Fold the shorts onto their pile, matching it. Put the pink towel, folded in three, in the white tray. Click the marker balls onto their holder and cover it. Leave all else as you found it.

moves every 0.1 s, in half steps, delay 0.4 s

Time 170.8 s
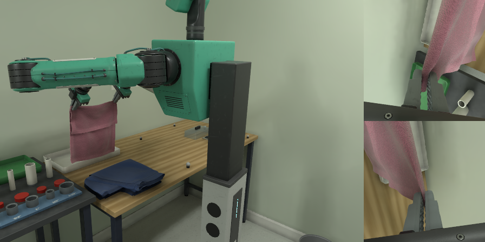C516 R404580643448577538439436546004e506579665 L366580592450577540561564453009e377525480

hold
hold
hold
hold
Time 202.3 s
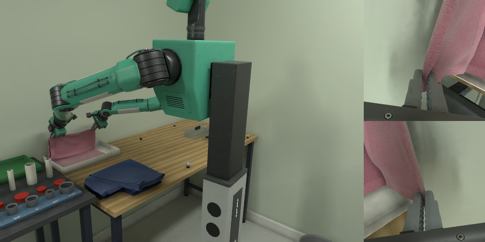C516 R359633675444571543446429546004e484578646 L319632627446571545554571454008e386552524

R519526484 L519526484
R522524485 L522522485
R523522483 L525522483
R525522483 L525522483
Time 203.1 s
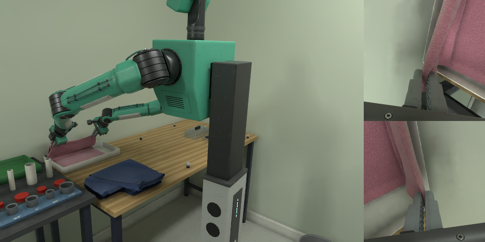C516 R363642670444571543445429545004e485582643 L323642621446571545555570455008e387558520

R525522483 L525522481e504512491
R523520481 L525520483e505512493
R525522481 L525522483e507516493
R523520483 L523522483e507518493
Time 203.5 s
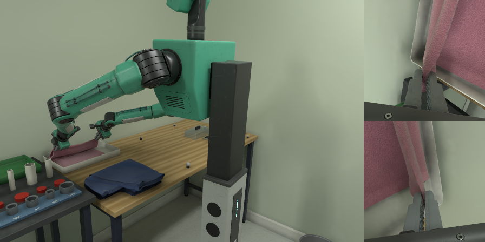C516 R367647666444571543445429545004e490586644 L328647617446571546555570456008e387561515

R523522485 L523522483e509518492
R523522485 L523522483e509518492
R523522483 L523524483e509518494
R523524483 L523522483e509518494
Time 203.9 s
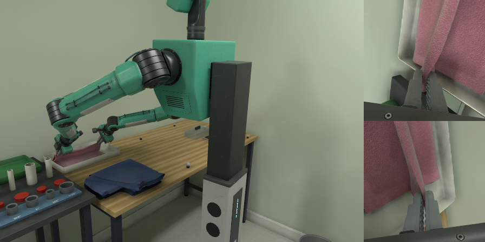C516 R372652662444571543445429545004e494589643 L333652613446571546555570456008e388564512

R523522483 L523520481e509518492
R523520483 L523522481e509518492
R521520483 L520520486e509516496
R518516486 L518518488e508514498
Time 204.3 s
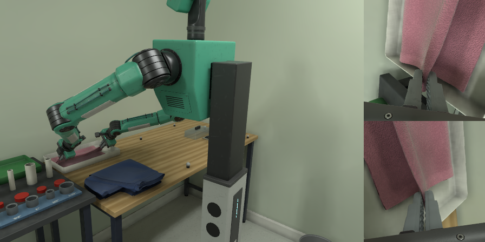C516 R377657658444571543445429545004e498593642 L337657610446571546555570456008e389568508

R514512491 L514510491
R511508494 L511508494
R505504497 L507502496
hold
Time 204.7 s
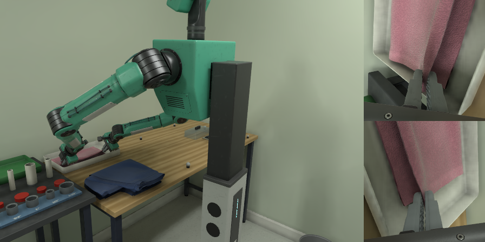C516 R381662655444571543445429545004e501596641 L341662606446571546555570456008e391571505

hold
L502498500
hold
hold
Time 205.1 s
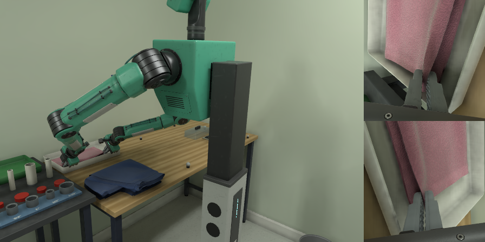C516 R382664654444571543445429545004e503597640 L343664605446571546555570456008e392573504

R505496497 L506498499
R507496496500498500516 L507496496500500500512
R506496499
R502494500500500500516 L502492500500500502508
R500492500 L500492500
R504492499 L502490500
R509482496 L507482494
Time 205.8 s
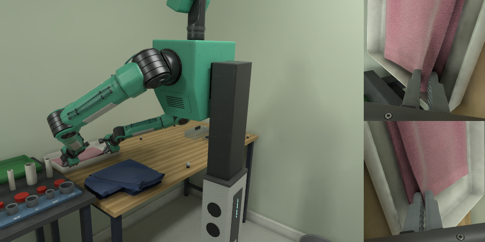C516 R382664654444571543445429545012e503597641 L343664605446571546555570456020e392573504

R517472493 L514472491
R521456492 L521456492
R523444493500500500507 L526444497500500500507
R527432501 L527430503
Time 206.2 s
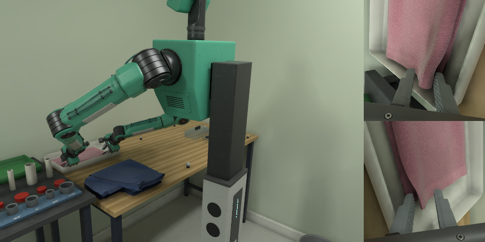C516 R382663654444571543445430545028e503597641 L343663605446571546555571456028e391573503

R530424508500500500511 L532422508500500500505e480462490
R536422515 L538422515
R538428519 L540430518
R537446519 L537446521
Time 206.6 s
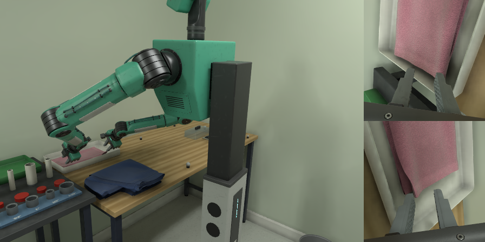C516 R386654652444571543445430545029e508597645 L347655603446570546555571456035e389569497

R528462517 L528464517
R516482509 L516482509
hold
L502498500
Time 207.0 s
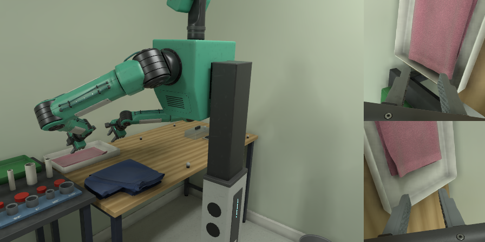C516 R393639655444571543445430545040e516595653 L354639606446570546555571456040e385562495

hold
hold
hold
B501498500
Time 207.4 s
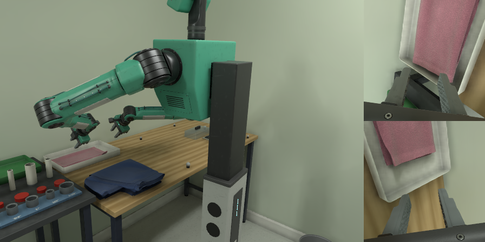C516 R397634657444571543445430545040e519594656 L357634608446571546555571456040e385561496

B502493498
R502498502 B504486496
B506478494
B509470492
B511463490
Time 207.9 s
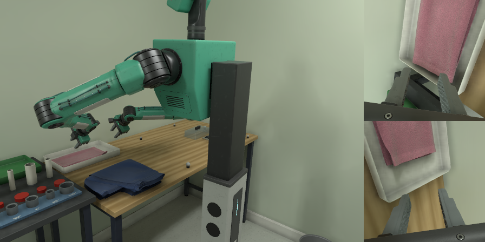C516 R397634657444571543445430545040e519595656 L357634608446570546555571456040e385561496

B512457488
B513451487
B515446485
B517441484
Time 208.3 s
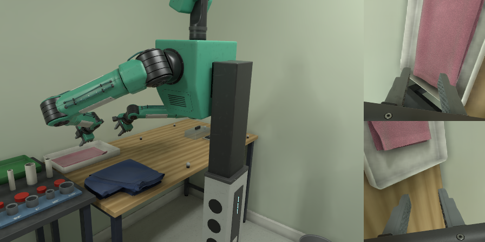C516 R402634668445571544446430545040e525594665 L362634620447570547554571455040e387561507

B518437482
B519433481
B519432481
B519431481
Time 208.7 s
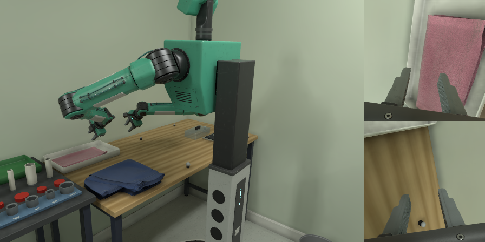C516 R414634693447571546447429548040e537594685 L372634646449570549553571453040e393561532

B519430481
B519430481
B519432481
B519434481
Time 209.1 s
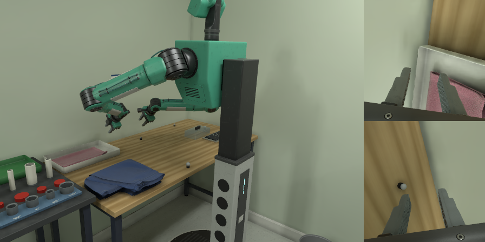C516 R433634726449571549450430551040e555594711 L389634682451571551550571450040e403561567

B518437482
B516441484
B515445485
B514451487
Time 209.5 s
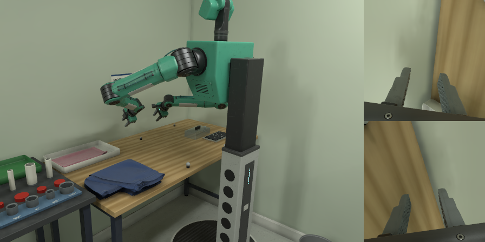C516 R455634760452571552453430553040e576594738 L408634718454571554547571447040e416561602

B512457488
B510463490
B509471492
B507478494
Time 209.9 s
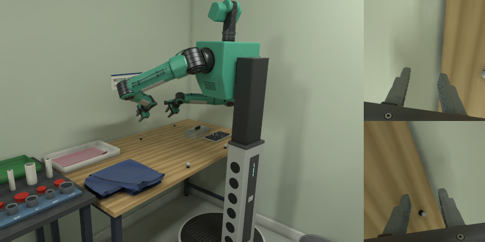C516 R476634788455571554456430556040e595594760 L427634749457571556544571445040e429561633

B504486496
B502493498
hold
hold
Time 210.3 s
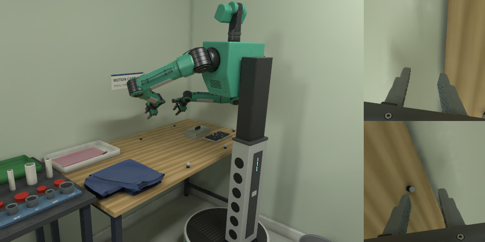C516 R489634806456571555458430557040e607594774 L439634768458571557542571444040e437561651

hold
hold
hold
hold
